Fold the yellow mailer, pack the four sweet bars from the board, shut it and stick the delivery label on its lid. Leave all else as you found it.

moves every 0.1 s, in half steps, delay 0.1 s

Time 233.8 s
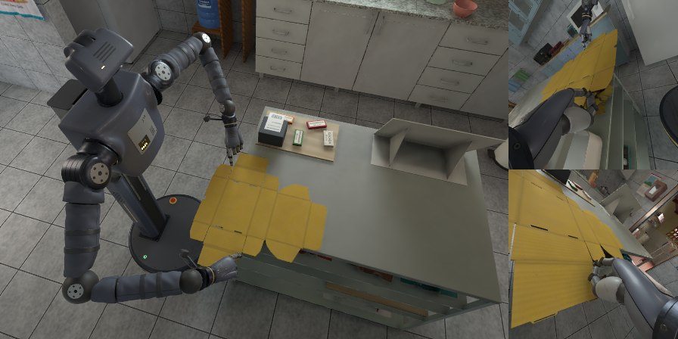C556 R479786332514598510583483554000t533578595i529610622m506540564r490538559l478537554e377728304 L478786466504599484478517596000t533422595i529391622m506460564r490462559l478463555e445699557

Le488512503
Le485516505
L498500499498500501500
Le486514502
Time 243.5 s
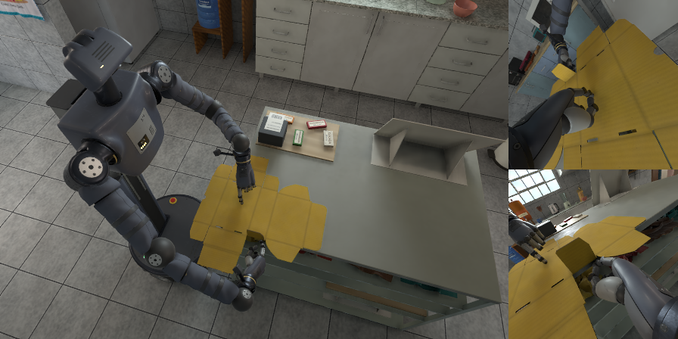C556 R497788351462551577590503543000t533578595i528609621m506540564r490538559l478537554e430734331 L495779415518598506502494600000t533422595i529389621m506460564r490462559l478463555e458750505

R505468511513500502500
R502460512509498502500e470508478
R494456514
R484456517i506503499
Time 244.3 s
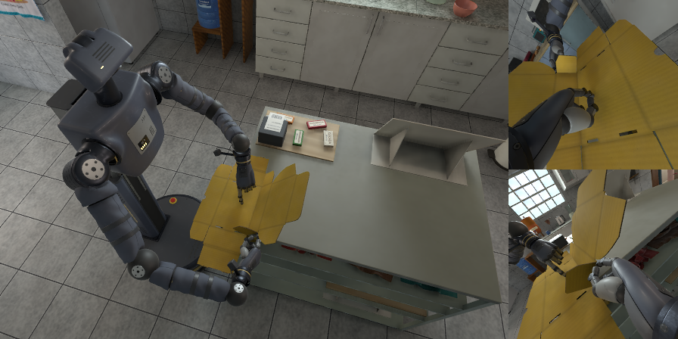C556 R491774355461544581590502543000t533578595i526612621m506540564r490538559l478537554e414739321 L495779414517598505503494600000t533422595i529391622m506460564r490462559l478463555e458751505

R464490513501498498500i506497501
R478496509i506494502
R491500505i505493502
R512506498i503492503
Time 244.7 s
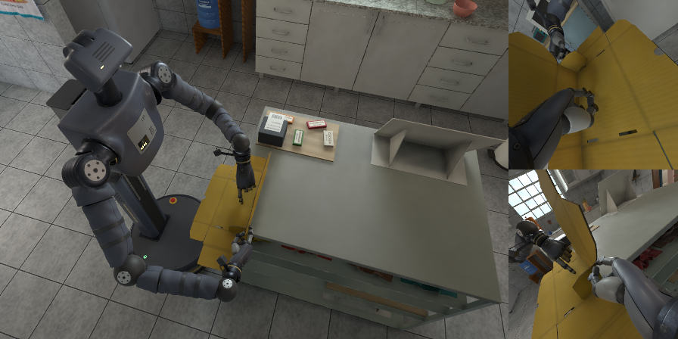C556 R484771358462544581591501542000t533578595i531615619m506540564r490538559l478537554e404741318 L495779415517598506503494600000t533422595i529390622m506460564r490462559l478463555e458751505

R531510493 Li501515503
R542516487i501493503
R545526482
R539532482 Li501516504
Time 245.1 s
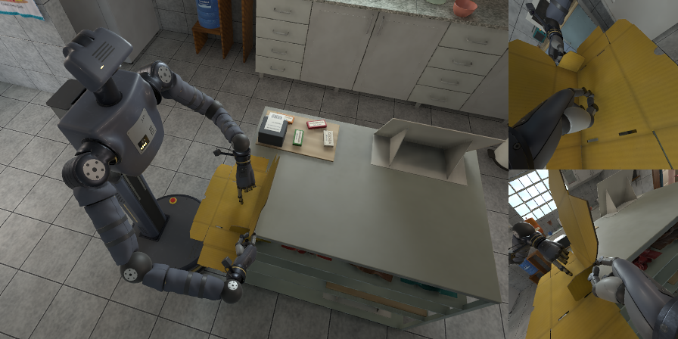C556 R490773356461544581590500543000t533578595i533610621m506540564r490538559l478537554e415739322 L495779415518598506503494600000t533422595i529390621m506460564r490462559l478463555e458751505

R530530483i498497501 Li501517504
R514520471491500498500i497498500 Li501517505
R500508456482500497500i499498500 Li501516505
R492498444476500497500i499500500
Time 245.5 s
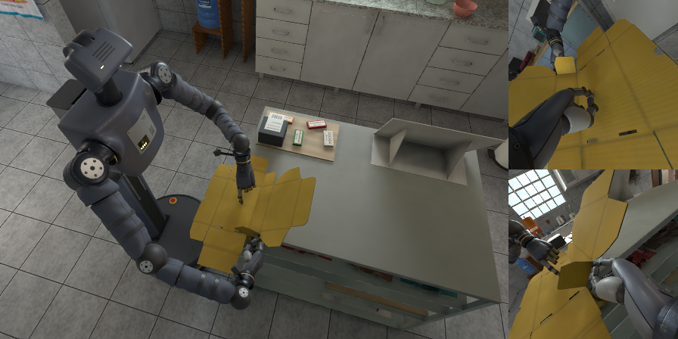C556 R495778352461546580590501543000t533578595i531607622m506540564r490538559l478537554e421737325 L495779415517598506503494600000t533422595i529390621m506460564r490462559l478463555e458751505

R488496439474500495500i498503499 Li501517505
R493498456482498497500
R499502482494498500500i499503499
R503502497498500501500
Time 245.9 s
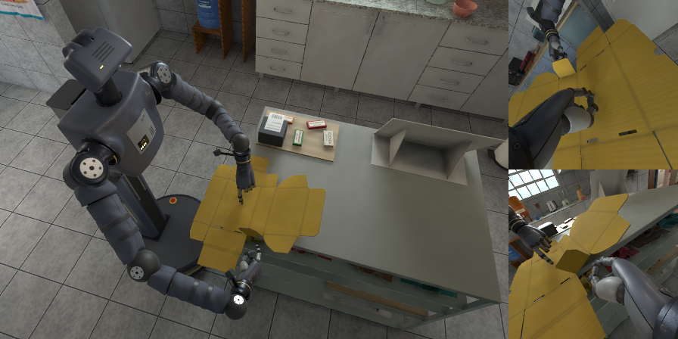C556 R492777340463560571590505543000t533578595i529609621m506540564r490538559l478537554e418733319 L495779415518598506502494600000t533422595i529390622m506460564r490462559l478463555e458751505

Ri500501500
hold
hold
R504504499 Li501517504
R497504503499502496500e482502489
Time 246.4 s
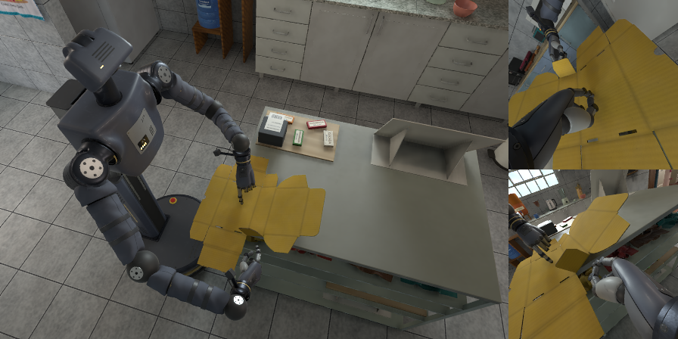C556 R492777340463560571590505543000t533578595i529610621m506540564r490538559l478537554e417733319 L495779415518598506502494600000t533422595i529390621m506460564r490462559l478463555e458751505

R475504514498506486500
R453504524496510478500
R434500532496512472500
R422496540496514466500
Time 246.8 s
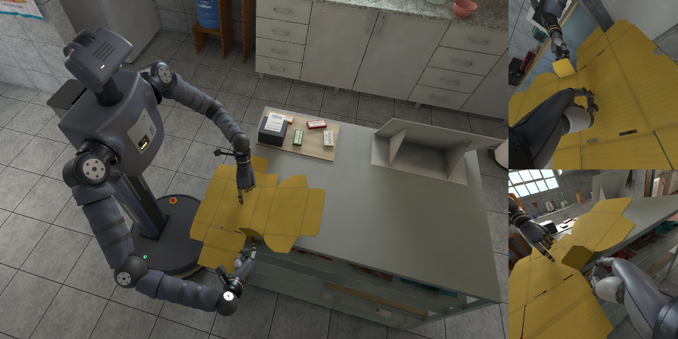C556 R485778344474566570592495538000t533578595i529610621m506540564r490538559l478537554e396738313 L495779414517598506503494600000t533422595i529390621m506460564r490462559l478463555e458750505

R416494548497514461500
R415492550497514461500e356492493
R415492550497514461500
R414494553497514461500
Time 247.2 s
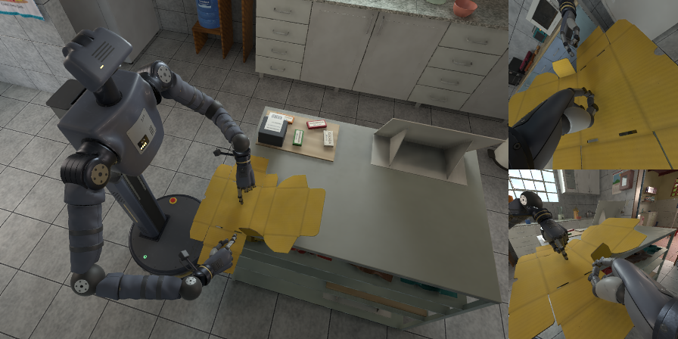C556 R469777352498572569592473530000t533578595i529610621m506540564r490538559l478537554e372738310 L495779414517598506502494600000t533422595i529390621m506460564r490462559l478463555e458750504

R415496557497514461500
R415500559499514461500
R418508560499512461500
R424518560497512461500
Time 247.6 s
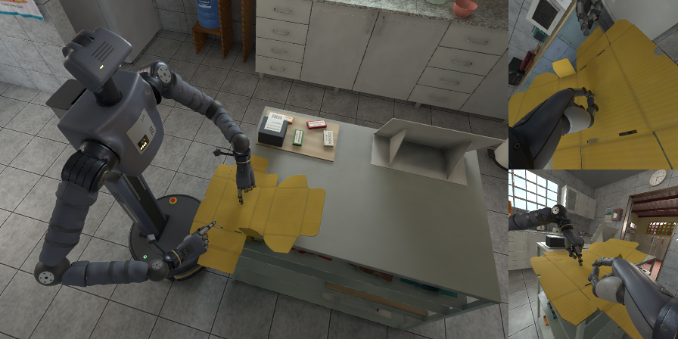C556 R448775366531569566581445521000t533578595i529610621m506540564r490538559l478537554e337740328 L495779414517598506502494600000t533422595i529390621m506460564r490462559l478463555e458750505

R436530559499512461500e417534656
R447542560499512463500e448530653
R462552553499510467500
R478558544500506473500 Li501516505
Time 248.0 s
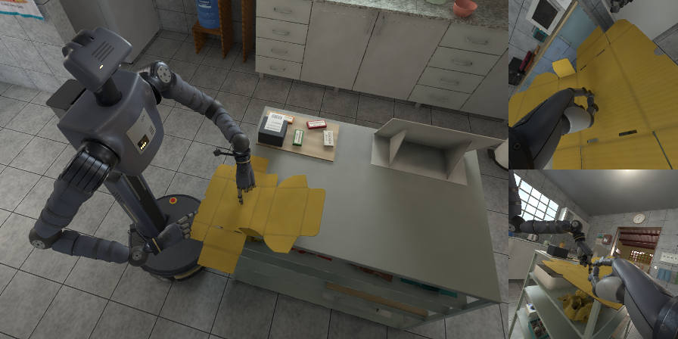C556 R436780377553559561565426515000t533578595i529610621m506540564r490538559l478537554e324745354 L495779415518598506502494600000t533422595i529390621m506460564r490462559l478463555e458750504

R492564536501502477500
R507574529504500478500
R513574523505500482500 Li501516504
R516564518504500486500 Li501517504
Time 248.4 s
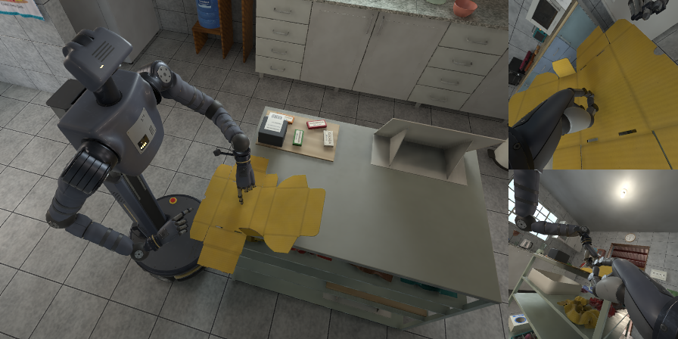C556 R434795387567545559548413511000t533578595i529610621m506540564r490538559l478537554e332755374 L495779415518598506502494600000t533422595i529390622m506460564r490462559l478463555e458751505

R523544514502498491500 Li501515504
R535522506501498496500e536520494 Li501516504
R542504500e526514488
R539494499
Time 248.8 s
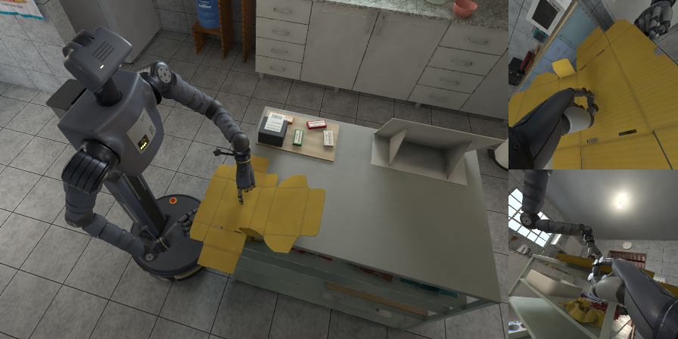C556 R439803389569539560542410510000t533578595i529610621m506540564r490538559l478537554e341760374 L495779415518598506502494600000t533422595i529390621m506460564r490462559l478463555e458750505

R529482498
R518464497 Li501516504
R511454495496504501500e475486493
R512450492489508497500e468482483
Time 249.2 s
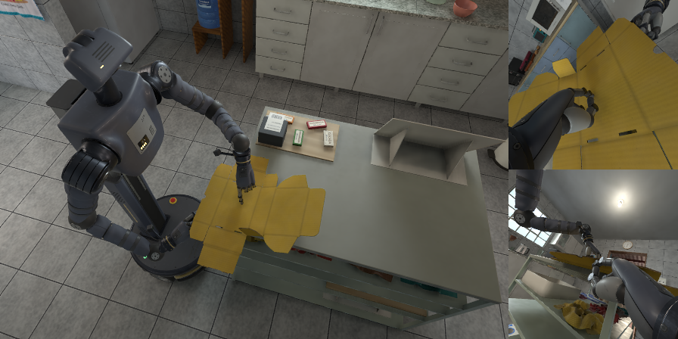C556 R444798389569540560542410510000t533578595i529609622m506540564r490538559l478537554e341760374 L495779415518598506503494600000t533422595i529390621m506460564r490462559l478463555e458751505

R518450490482512495500e469482486
R523452487474516495500i500504498e471482492
R526456484470518496500e475484495
R532462482466516500500i500510497
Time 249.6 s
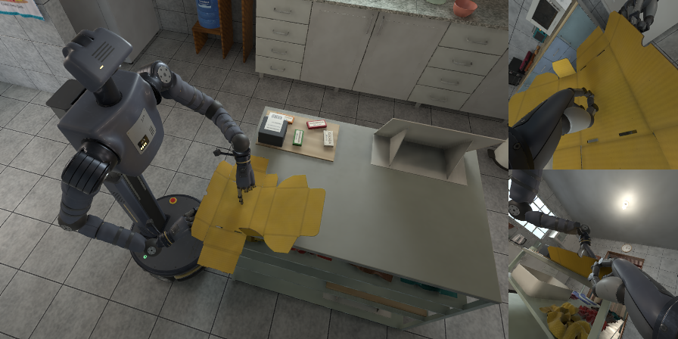C556 R448787386576547545542412522000t533578595i528601624m506540564r490538559l478537554e333755370 L495779415518598506503494600000t533422595i529390621m506460564r490462559l478463555e458751505

R539466478467514501500i500513496
R545472476470510503500i500514495
R549480477475506506500i499511496
R555492475478504509500i498510496
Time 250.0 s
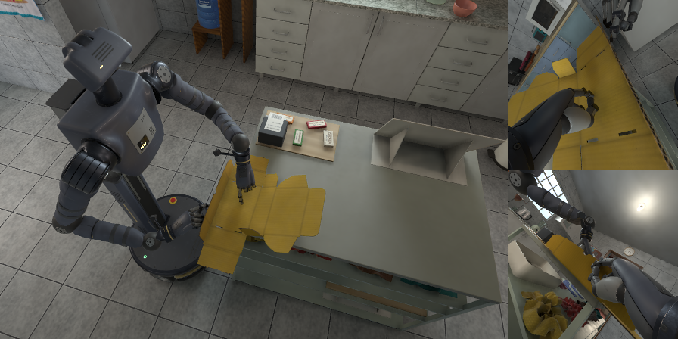C556 R455780381578556527544419539000t533578595i530609621m506540564r490538559l478537554e334755363 L494779415518598506502494600000t533422595i528390621m506460564r490462559l478463555e458751504

R553502476478504511500e538502416
R546508480479506513500i497505498e538492403
R529508485486504510500i497503499
R507504494499500504500i497498501
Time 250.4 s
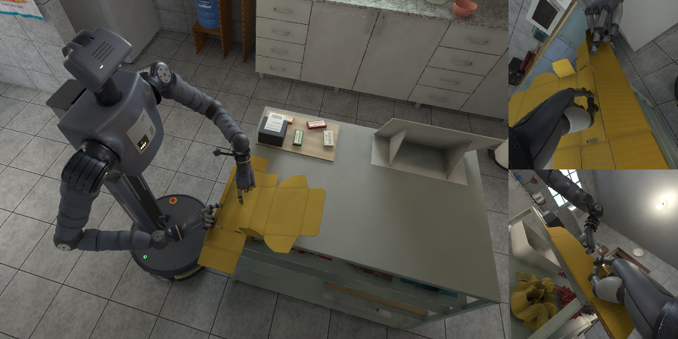C556 R465780377575565515551430550000t533578595i530617618m506540564r490538559l478537554e341754346 L494779415518598506502494600000t533422595i528390621m506460564r490462559l478463555e458751505

R488502503510498499500i497497502 Li502516504
R475500507517494495500i498496502
R466502500518492499500i498495503
R462506484514494504500i499495502 Li502517504
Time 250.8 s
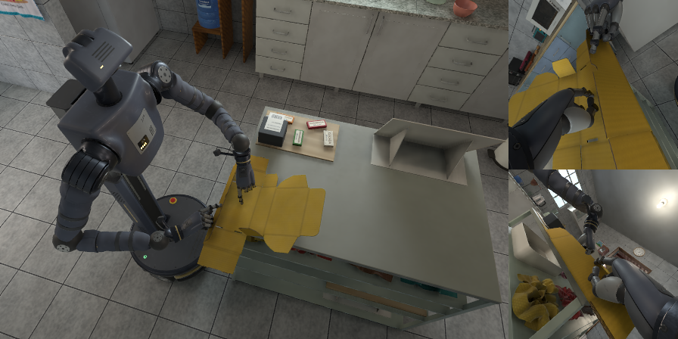C556 R460779378575562523548425546000t533578595i528617618m506540564r490538559l478537554e337754353 L495779415518598506502494600000t533422595i529390621m506460564r490462559l478463555e458751505

R457510469511496509500i499494503
R454514457512496513500i499494502
R453514454511492516500e473464460
R456512450508490519500
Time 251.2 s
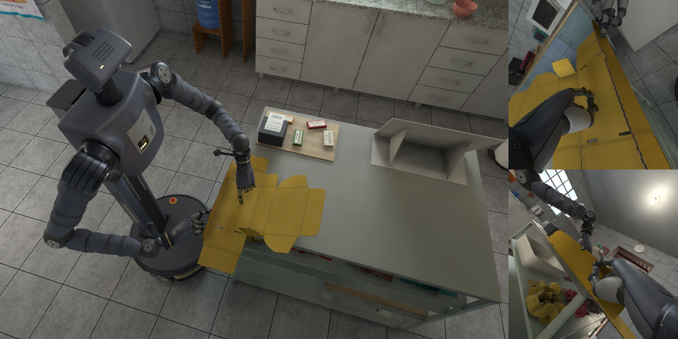C556 R450781371570564532551424541000t533578595i528610621m506540564r490538559l478537554e330748349 L495779415518598506502494600000t533422595i529390621m506460564r490462559l478463555e458751504

R468508447502488522500i500498500
R481500443497482524500i500499500
R492496444492478523500i501501500 Li501517505
R499496448492478521500i501501500
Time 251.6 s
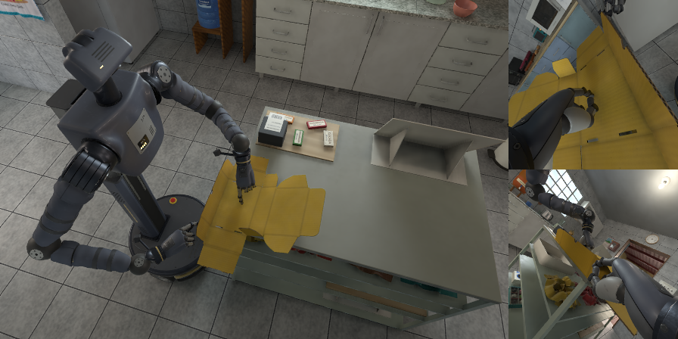C556 R442782360554574539557433548000t533578595i528608622m506540564r490538559l478537554e331738332 L495779415518598506502494600000t533422595i529390621m506460564r490462559l478463555e458751504

R513494461492484517500i501502500e537464427
R530492474497492509500e537482449
R545492482e539500470
R555492490i499501499
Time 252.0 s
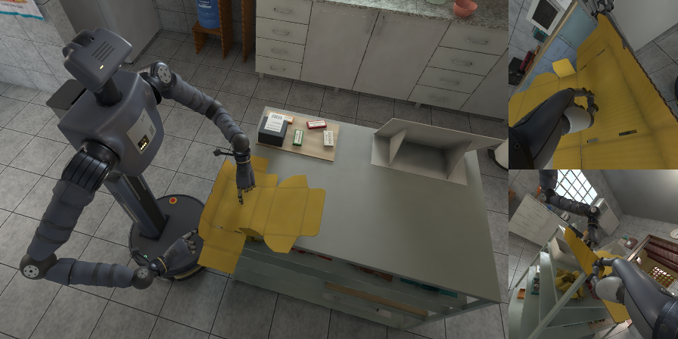C556 R445780353543581541558441556000t533578595i530609622m506540564r490538559l478537554e340734320 L495779415518598506502494600000t533422595i529390621m506460564r490462559l478463555e458751505

R556492500i499502499
R552492512i498502499
R542490523497498503500
R532486530492494509500
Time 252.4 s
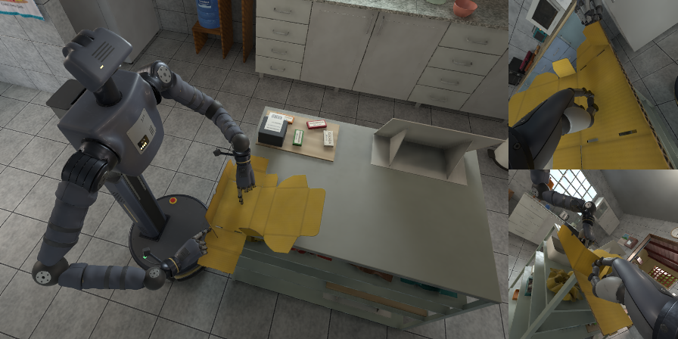C556 R455779353543581541558441556000t533578595i529609622m506540564r490538559l478537554e347737317 L495779415518598506502494600000t533422595i529390622m506460564r490462559l478463555e458751505

R522482533487488512500
R515480531484480515500
R509484531480478518500i500502499
R504488534479476519500
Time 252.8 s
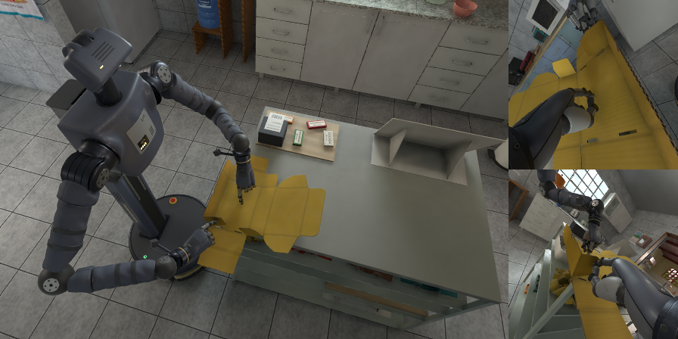C556 R459774361530589535556454569000t533578595i528609621m506540564r490538559l478537554e360730307 L495779415518598506502494600000t533422595i529390622m506460564r490462559l478463555e458751505

R500494535479474515500i501502499
R499502532483470511500
R496510528488468508500
R495518526495468504500
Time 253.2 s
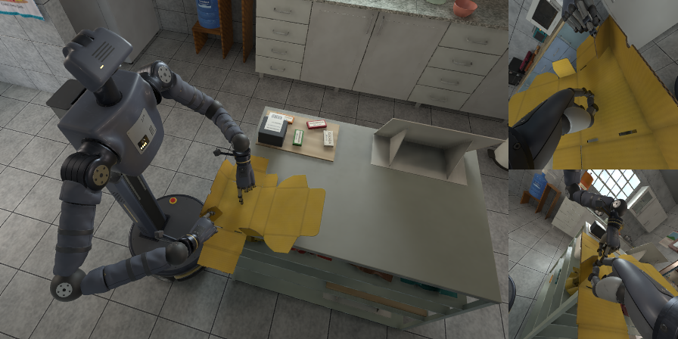C556 R458774368514595526543470585000t533578595i528611621m506540564r490538559l478537554e371731306 L495779415518598506502494600000t533422595i529390622m506460564r490462559l478463555e458751505

R494522521499474502500i501500500
R492520515499482502500 Li501517504
R494514508500490500500
Ri501499501
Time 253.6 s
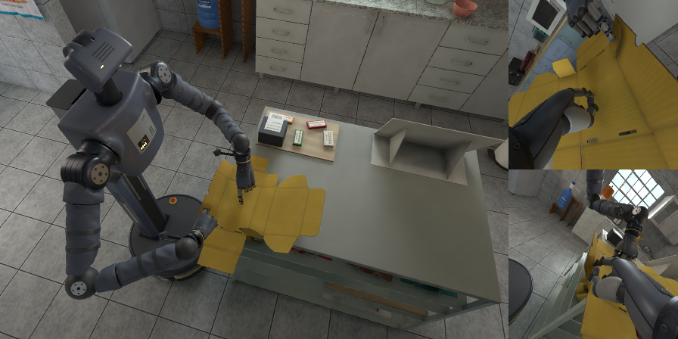C556 R455778372508596526528473592000t533578595i528611621m506540564r490538559l478537554e375735308 L495779415518598506503494600000t533422595i529390621m506460564r490462559l478463555e458751505

R502504499
hold
hold
Ri502499500
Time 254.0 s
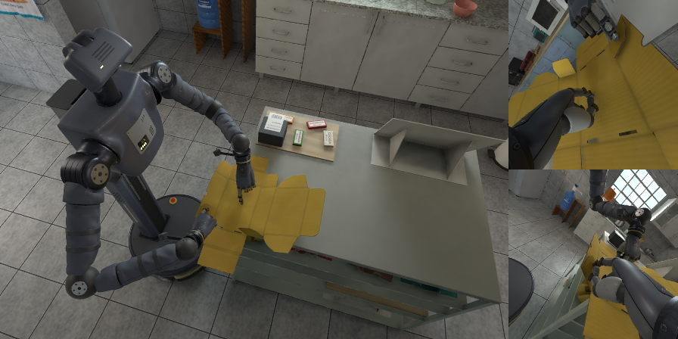C556 R455778372509596527528472592000t533578595i529611621m506540564r490538559l478537554e375735308 L495779415518598506502494600000t533422595i529390621m506460564r490462559l478463555e458751505

hold
R502502499
R502502501i501498501
hold
hold
